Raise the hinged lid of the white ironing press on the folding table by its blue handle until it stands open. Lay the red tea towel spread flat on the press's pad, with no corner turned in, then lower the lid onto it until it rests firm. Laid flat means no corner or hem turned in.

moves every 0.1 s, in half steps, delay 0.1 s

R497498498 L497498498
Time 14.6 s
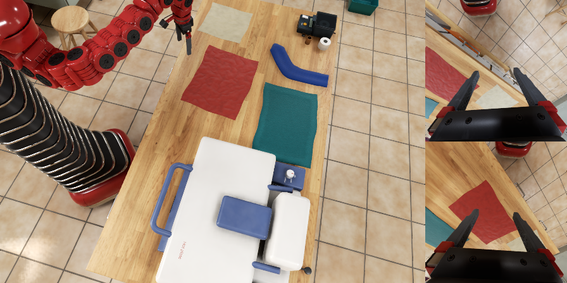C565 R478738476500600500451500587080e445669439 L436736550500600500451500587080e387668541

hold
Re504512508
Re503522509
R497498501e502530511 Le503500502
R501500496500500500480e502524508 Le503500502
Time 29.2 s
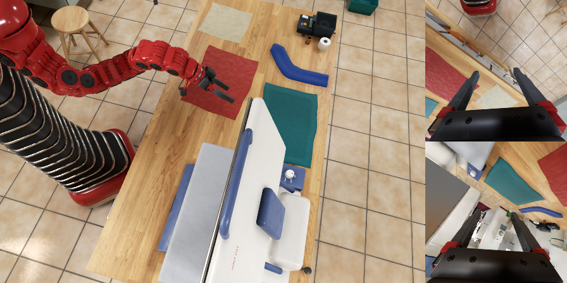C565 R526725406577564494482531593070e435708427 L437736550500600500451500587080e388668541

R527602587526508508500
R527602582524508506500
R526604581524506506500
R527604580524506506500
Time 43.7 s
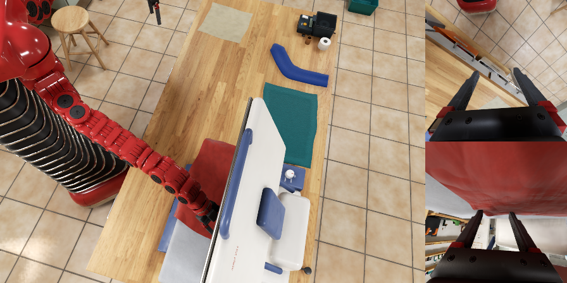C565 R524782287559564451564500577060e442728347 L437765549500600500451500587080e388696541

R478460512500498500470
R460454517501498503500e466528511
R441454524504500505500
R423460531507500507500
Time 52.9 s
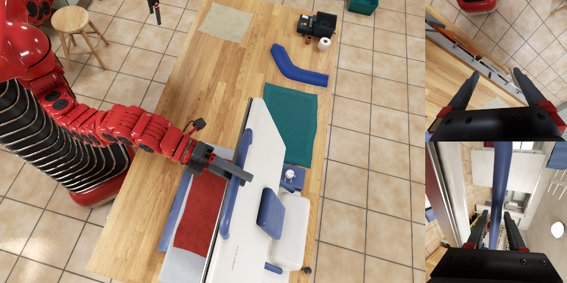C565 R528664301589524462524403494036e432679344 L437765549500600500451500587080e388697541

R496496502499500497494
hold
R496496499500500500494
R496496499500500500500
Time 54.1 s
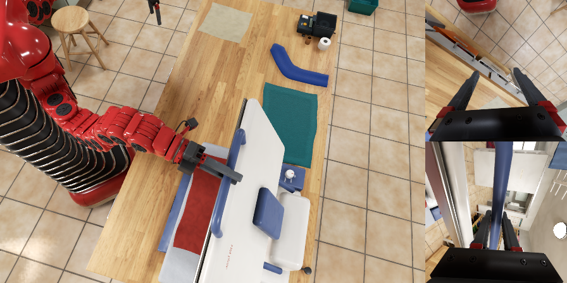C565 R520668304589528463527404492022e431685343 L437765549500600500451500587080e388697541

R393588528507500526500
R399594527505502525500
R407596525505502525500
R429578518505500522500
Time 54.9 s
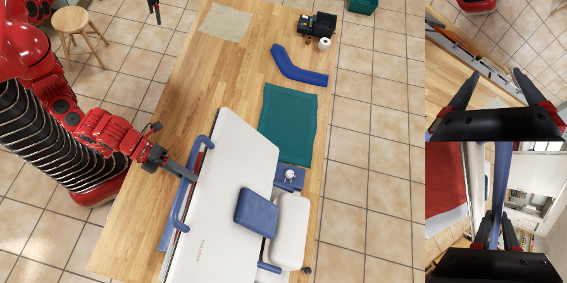C565 R495692311582546465544411487022e425705347 L436765549500600500451500587080e388697541

R481530504502500508500e504506548
R478530505502500508500e503502547
R478530505502500508500e500504543
R468548508502500511500e500512550
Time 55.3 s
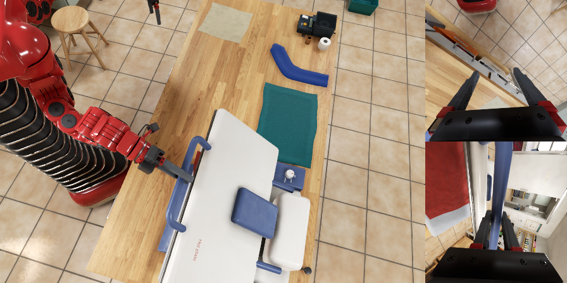C565 R491698312580549465547413487022e425707355 L436765550500600500451500587080e388697541

R456570512503500514500e501518572
R442596515503500517500e502524588
R440612515505500518500e503526590
R440624515504500519500e508534582
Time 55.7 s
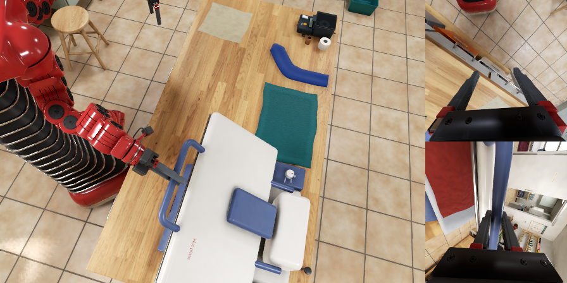C565 R484708314577553466552416486022e425710364 L436765550500600500451500587080e388697541

R442630515506500520500e508540568
R448636514506500520500e508550553
R454636513505500518500e505562539
R460638510505500515500
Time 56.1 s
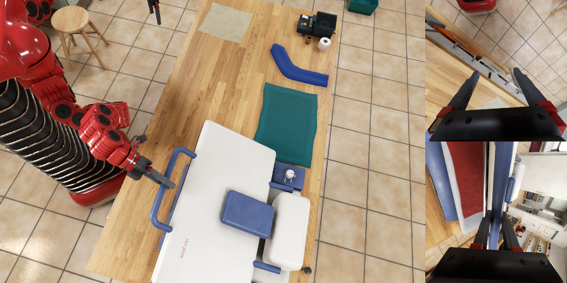C565 R475730316572561467559421484022e426716376 L436765550500600500451500587080e388697541

R466638509505500515500
R471638507505500515500
R478634505504500512500e483596515 Le502500501
R483626503503500509500
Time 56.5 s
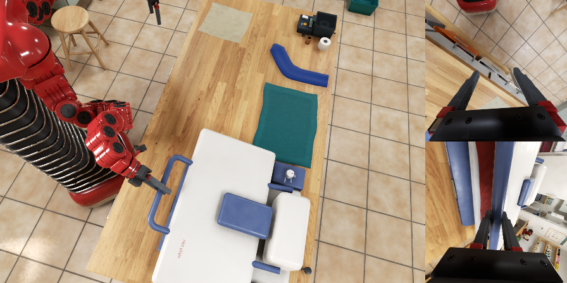C565 R469753318567567468565426482022e425729381 L436765550500600500451500587080e388697541

R490602501503500507500
R494576501e484556506
R496550499502500504500e487542501
R497526501e492528497
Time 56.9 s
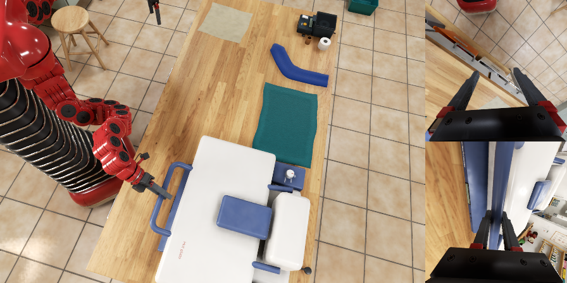C565 R468771318565569469567428482022e421743383 L436765550500600500451500587080e388697541

hold
R497504501
hold
hold
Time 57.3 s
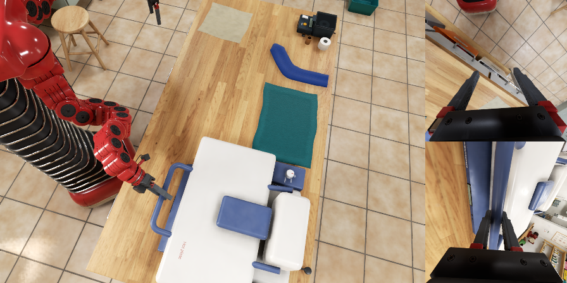C565 R468772318565569469567428481022e420746383 L436765550500600500451500587080e388697541

Re499508497
Re495522490
Re489534481
Re483540475
Re480538472
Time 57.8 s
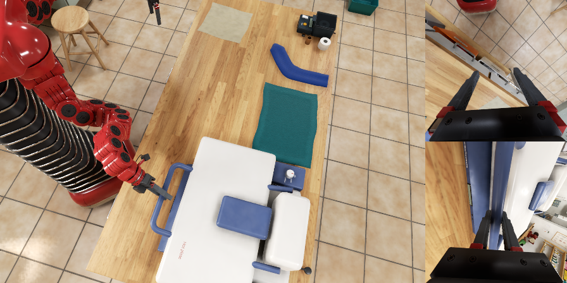C565 R468772318565570469568429481022e419749381 L436765550500600500451500587080e388697541

Re477536473
Re475534472
Re474532471
Re472530470
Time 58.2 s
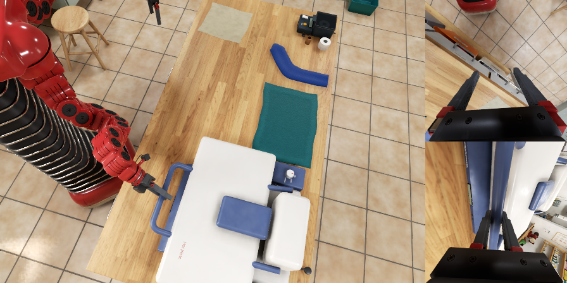C565 R468772318565570469568429481022e416755376 L436765550500600500451500587080e388697541

Re470526469
Re470524469
Re469520468
Re467518466
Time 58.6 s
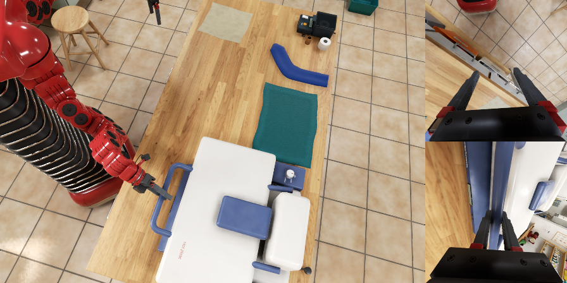C565 R468772318565570469568429481022e411759371 L436765550500600500451500587080e388697541

Re467514466
Re465512465
Re465510465
Re465506465
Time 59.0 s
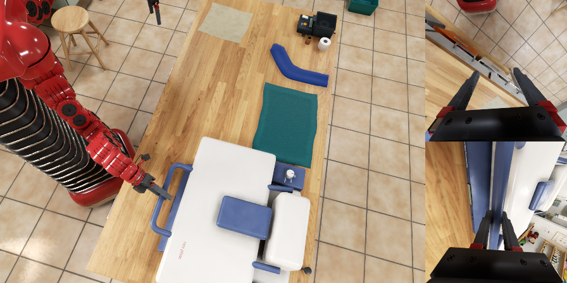C565 R468772318565570469568429481022e405761365 L436765550500600500451500587080e388697541

Re465504465
Re464500464
Re465496463
Re464494464
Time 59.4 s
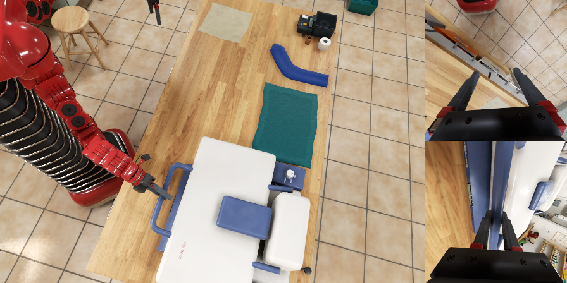C565 R468772318565570469568429481022e399762359 L436765550500600500451500587080e388697541

Re464490464
Re463486466
Re461482468
Re463478469
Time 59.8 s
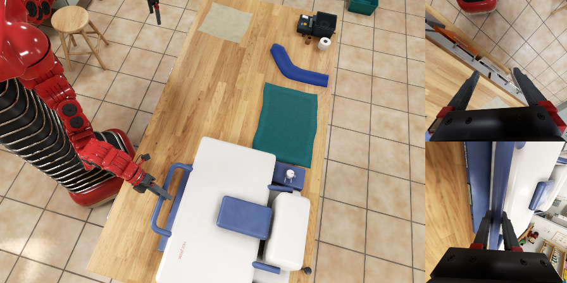C565 R468772318565570468568429481022e391759352 L436765550500600500451500587080e388697541

Re465474470
R497504501502498501534e465472473
R497502501e472472477
R497500501e481478485
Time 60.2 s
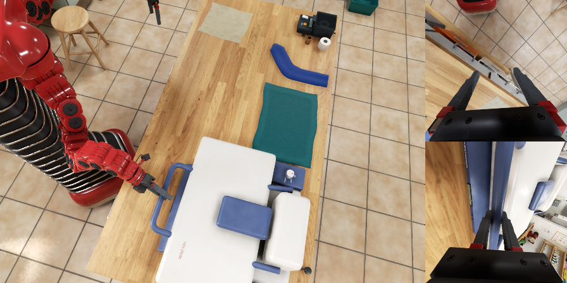C565 R468772318565569469567429481022e387756348 L436765550500600500451500587080e388697541

R491490503e485482490
R480476508e481478490
R460454517e462460482
R442434522e439434472
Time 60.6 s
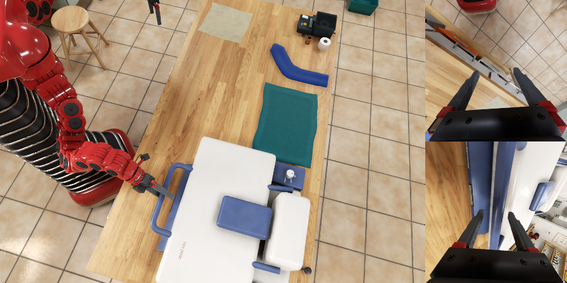C565 R467772319564570469568429481056e383753346 L437765549500600500451500587080e388697541

R432414527e428408467
R429404525e425388465
R437410523e435392472
R450426515
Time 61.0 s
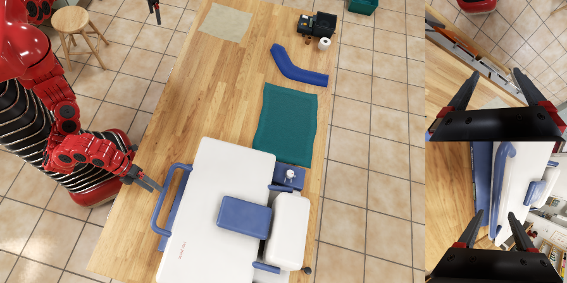C565 R457759323565570469568429482056e372739341 L436765550500600500451500587080e388697541

R470452509e470440487 Le503498499
R485474505
hold
R497496501500500500500
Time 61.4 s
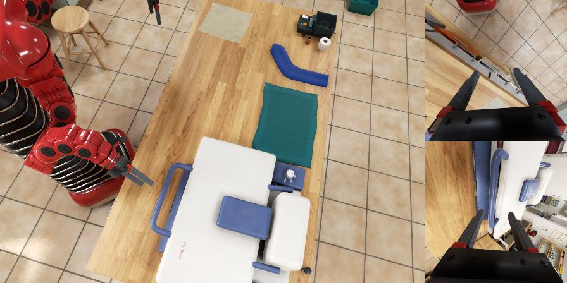C565 R451750325564570469568429481056e365727338 L436765550500600500451500587080e388697541

hold
hold
hold
hold
hold
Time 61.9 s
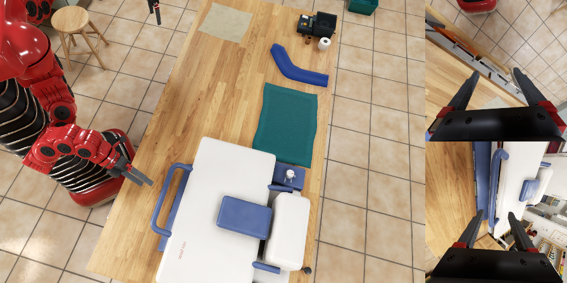C565 R451749325564570469568429481056e365727338 L436765549500600500451500587080e388697541

hold
hold
hold
hold
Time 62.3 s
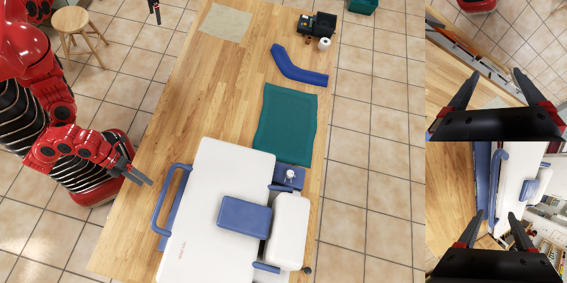C565 R451749325564570469568429481056e365727338 L436765549500600500451500587080e388697541

hold
hold
hold
hold
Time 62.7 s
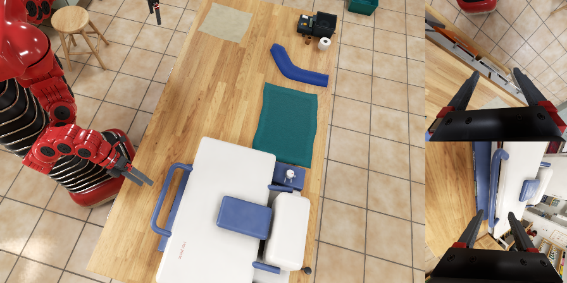C565 R451749325564570469568429481056e365727338 L436765549500600500451500587080e388697541

done
